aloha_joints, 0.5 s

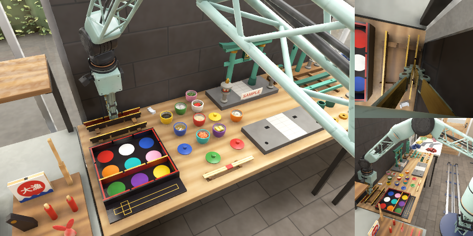R joints 76 64 68 -3 39 -74, 261 -1010 842, 0 -16 -99, 0 -99 16, 4. Torso joints 188. Base. Camera 349 -229 1468, -33 -68 -66, -90 43 1
[1.334, 1.121, 1.186, -0.058, 0.681, -1.297, 0.02, 0.188, 0.000, 0.000, 0.000]

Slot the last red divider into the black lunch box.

[1.332, 1.080, 1.222, -0.057, 0.692, -1.295, 0.00, 0.188, 0.000, 0.000, 0.000]
